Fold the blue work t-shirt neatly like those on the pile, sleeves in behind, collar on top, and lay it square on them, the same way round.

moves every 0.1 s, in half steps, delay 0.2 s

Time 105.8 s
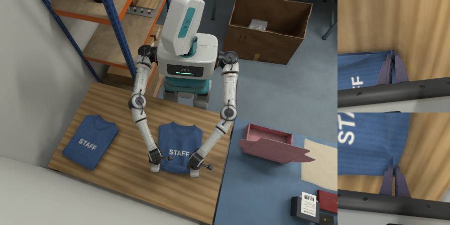C566 R462845303499599489486489402007e440751376 L519845296499599489487489402008e564759360

R500502493498500501500 L500500493
R500500488497500502523 L497500488498500501522
R497498488496500500500 L499500487496500500500
R497496488496500500535 L499496487494500501534
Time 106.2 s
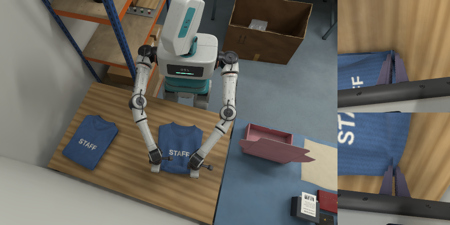C566 R463845302498599489486489402007e440751376 L519845295499599489487489402008e564759360

R499494487496500500500 L499494487494500501500
R500492488496500500506 L500492488496500500506
R499488491496500500500 L499488491497500499500
R497480495498500501504 L499480494498500501504
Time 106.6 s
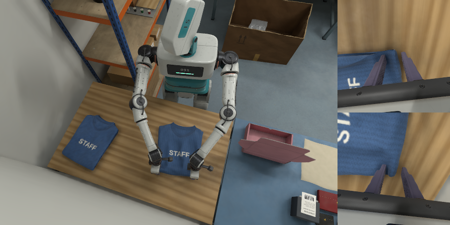C566 R462844299498599485486485402048e441751376 L519844292498599485487485402048e563759360

R498468501 L500468500
R501460506502500499500 L501458506502500499500
R502452515504500500500 L501450513504500500500
R502458515 L502458515504500500500
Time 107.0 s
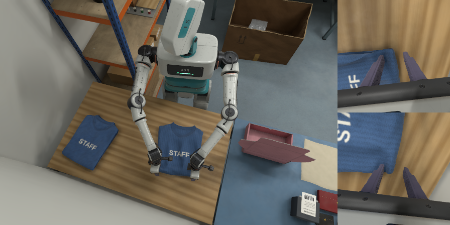C566 R462839299498599484486484402052e440748376 L518839291497599484487484402052e565757360

R503478508 L502480511
R502496503502500499503 L500496504502500499503
hold
hold
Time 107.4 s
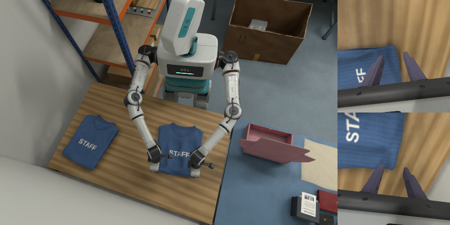C566 R462832301498599486487486402052e436741376 L519832294498599486487486402052e569752359

R500500500
hold
hold
R501494513 L500494512
R505486527 L503488527
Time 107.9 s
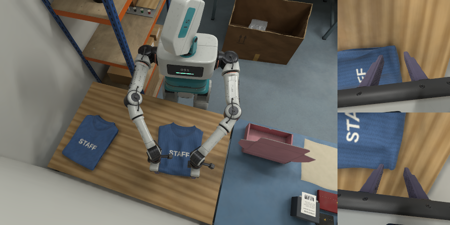C566 R462832301498599486486486402055e436742376 L519832294498599487487487402055e568752359

R506480536502500499500 L504482537
R506480543 L504480545503500501500
R507480550503500501500 L506480551
R510480557 L507480557
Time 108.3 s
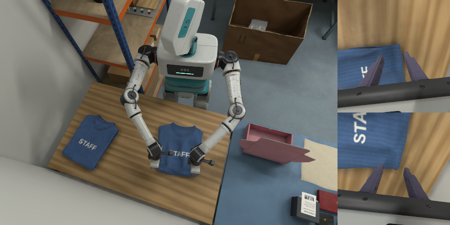C566 R463830306498599487486487402055e431737378 L519830299498599486487486402055e574750359

R511480564504500500500 L509480563504500500500
R511480566 L507480568
R511482571504500500500e477458519 L507482571504500500500e538480507
R512482575 L507484576
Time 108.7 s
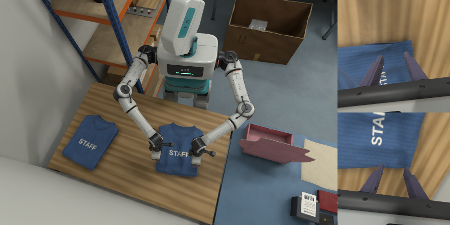C566 R465825319498599488486488402055e424728381 L521825311498599488487488402055e584747359

R513484577504500500500 L508486577504500500500
R513488577 L511488578
R513490577504500500500 L511490578504500500500
R512492575 L510492576
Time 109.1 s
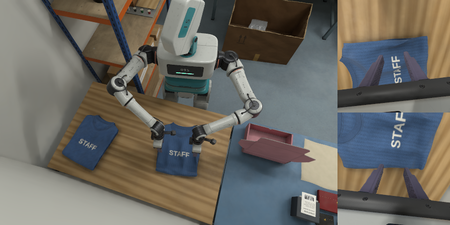C566 R468821335498599490486490401055e419719386 L522821327498599489487489401055e593744361

R511494571504500500500 L507494571503500498500
R511496566 L508496566503500498500
R508498559 L508498559
R507498550 L507498550
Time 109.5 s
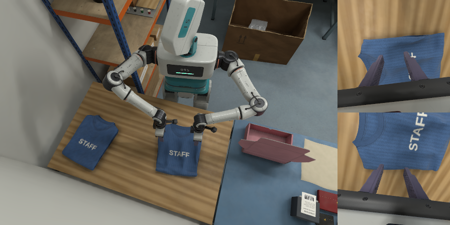C566 R470819352499600491486491401055e415714390 L524819344498600491487491401055e599743363

R505498527 L504500528
R503500508
hold
R500502500502500499500 L500500500503502501500
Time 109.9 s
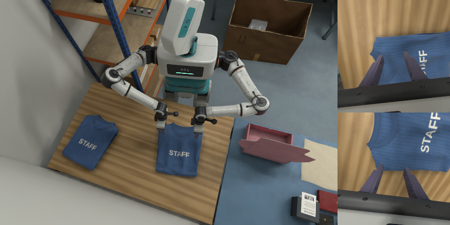C566 R472819362499600492486492401055e414711391 L525819354499600491487491401055e601743364

hold
hold
hold
L496502505504498502500
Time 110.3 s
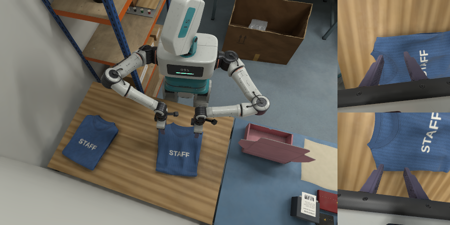C566 R472819362499600493486493401055e414712391 L525819354498600493486493401055e601743364

L488508515511496507500
L474512526524492516500
L459514537536488527500
L447508540544482536500
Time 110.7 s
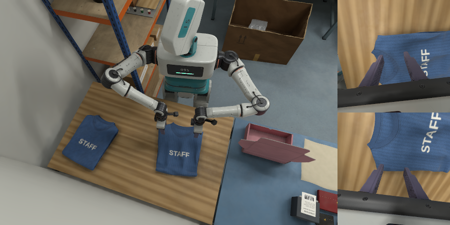C566 R472819362499600493486493401055e414712391 L524820356496600497487496401055e601744365

L436496533547476546500
L429484514550468554500
L433472483551458560500
L446462447548446562500
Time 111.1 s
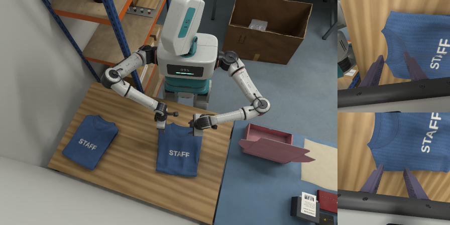C566 R472819362499600493486493401055e414712391 L513821364469592525498526403055e606754368

L471462408540436560500
L503472376533430553500
L539486355529428546500e539544556
L569504351521428537500e536536553
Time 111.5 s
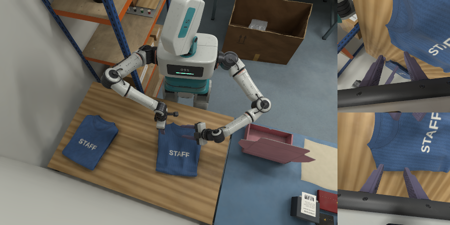C566 R472819362499600493486493401055e414712391 L501814353423556530513560421055e614767377

L591518358517430527500e533528550
R500500500 L603534382516438518500e528522544
L601548409514452510500e521518537
L575524435507466507500e515508524
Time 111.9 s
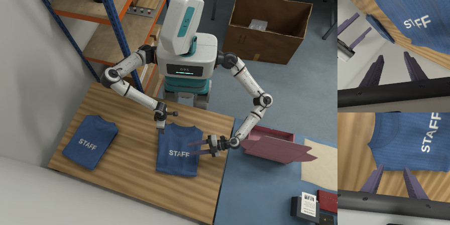C566 R471819362500600492486492401055e414712391 L514811322405528490529577443055e621775388

L538510470504480502500
L514504489
L503502498500498500500
hold
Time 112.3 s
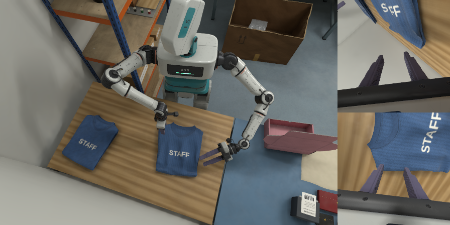C566 R472819362499600493486493401055e414712391 L531819308409525467538583458055e625777393

hold
L497498499
hold
L497498499
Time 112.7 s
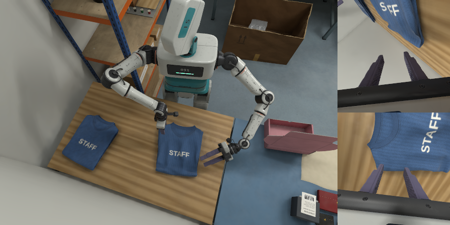C566 R472819362499600493486493401055e414712391 L531819307409525466538583459055e625777394

L493494493499496503500
L485484476496492505500
L477474463494486509500
L471462450493480511500
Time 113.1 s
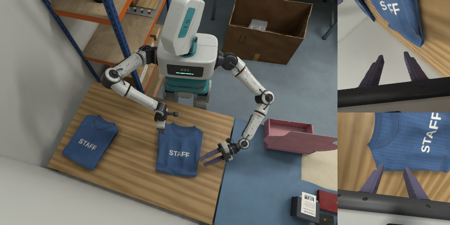C566 R472819362499600493486493401055e414712391 L530818306410524464538583459055e625778393

L466454438492476514500
L467446429492470517500
L472442425496464519500
L480440423499458522500
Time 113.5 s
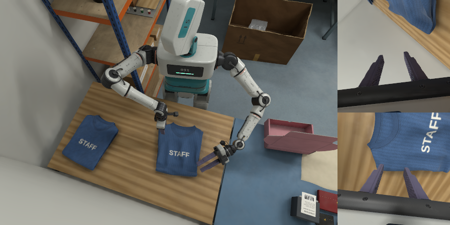C566 R472819362499600493486493401055e414712391 L524810296414514451536584460055e620782391

L487444423505456523500
L499454427509454522500
L511466434517452523500e439538496
L517486447524452523500e432540500
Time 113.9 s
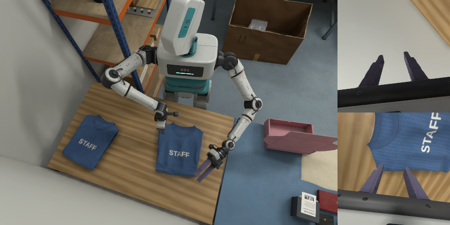C566 R472819362499600493486493401055e414712391 L519797279430502428533589470055e610789388

R500500500 L520506460530456521500e428540502
L524524474535458518500e428536505
L526540489539462513500e433530506
L530550503540466508500e439524505
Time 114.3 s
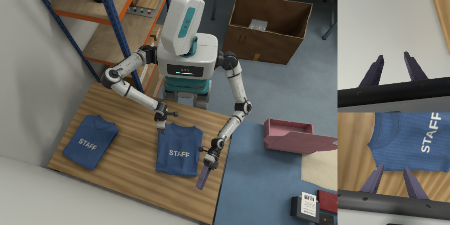C566 R472819362499600493486493401055e414712391 L523794267459506409524597496055e596797387

L529556513542472502500e445518506
L524556523539478499500e449512506
L516556533539484499500e457510506
L510552539538488500500e461510505
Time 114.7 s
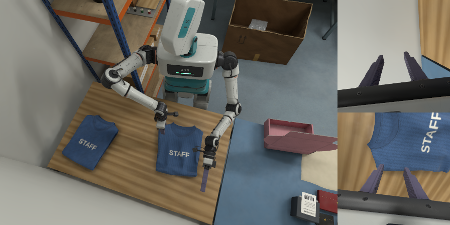C566 R472819362499600493486493401055e414712391 L528802266479529407515595526055e583802389

L505546539532492499500e465508505
L501538535528496499500e472504504
L497528530522498501500e478502502
L498520523514498500500e485502502
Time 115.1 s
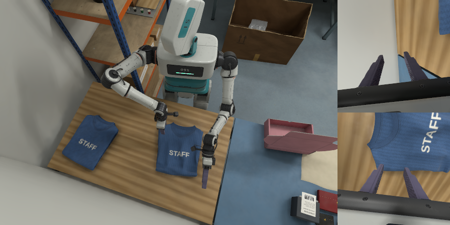C566 R472819362499600493486493401055e414712391 L531815274489557418510582556055e574804390

L498512515510498501500e489500502
hold
hold
hold
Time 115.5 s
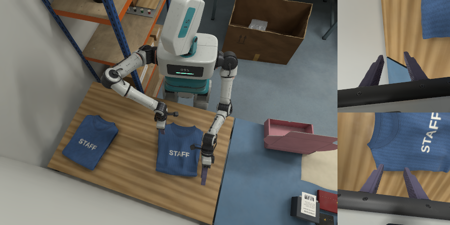C566 R472819362499600493486493401055e414712391 L531820280490567426509575566055e570805391

R503500501502500499500
R509502504504502495500
R522506510509506488500
R542510514513508475500
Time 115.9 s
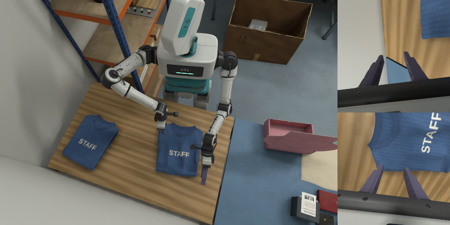C566 R472819362500600494486494401055e414712391 L531820280490567426509574566055e570805390

R557510516518514465500
R568504512522520456500
R575496503524526447500
R573488488523532443500
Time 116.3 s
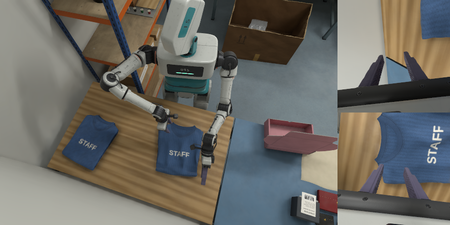C566 R481821365516599503479506402055e410718391 L531820280490567426509574566055e570805390

R560478467521540440500
R538474443520548438500
R507476420518554442500
R471484405515560448500
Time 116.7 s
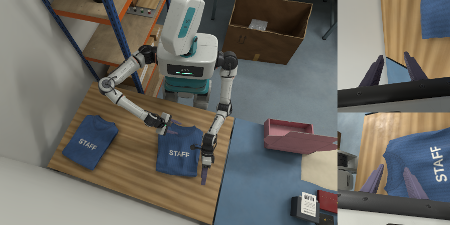C566 R496818362557582510465535413055e400735394 L531820280490567426509574566055e570805390

R438496397512564455500e456568562
R406508398507564462500e462556564
R383522408506562472500 L500500500
R374530426507558481500
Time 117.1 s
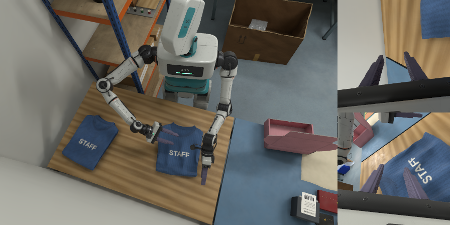C566 R488815339584551482449563442055e390752406 L531820280490567426509574566055e570805390

R377534442506552487500
R390532460505542492500
R413528474504530495500
R444518486502520499500
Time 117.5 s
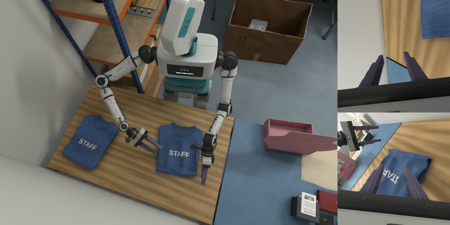C566 R461822324576542450439573469055e383761419 L531820280490567426509574566055e570805390

R474508495500510500500
hold
hold
hold
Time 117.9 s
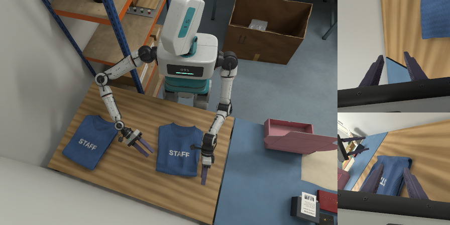C566 R451825321570541441437574478055e382763424 L531820280490567426509574566055e570805390

R502498496
R508492486497502499500
R519480467492506498500
R531466448486510497500
R539450431481514496500
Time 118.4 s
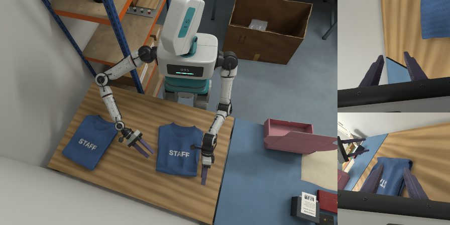C566 R452823319569540440437574477055e382763424 L531820280490567426509574566055e570805390

R545436418478520495500
R544422409478526490500
R540408405477532486500
R529406407479538482500
